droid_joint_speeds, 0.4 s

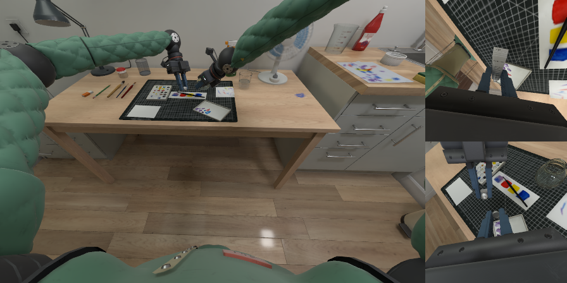R joints 130 17 -140 107 -82 3 -147, 812 91 136, 39 63 -67, 82 -57 -6, 15. L joints 99 36 -100 79 126 -98 97, 836 175 110, -46 -23 -86, 75 -62 -24, 21. Torso joints 461. Camera 143 6 468, 67 2 -74, 3 -100 0

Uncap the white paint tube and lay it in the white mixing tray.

[-0.39, 0.56, 0.57, -0.05, 0.17, 1.51, -0.21, 0.91, 0.14, -0.10, -0.06, 0.38, -0.39, 0.30, 0.13, 0.84, 0.002]
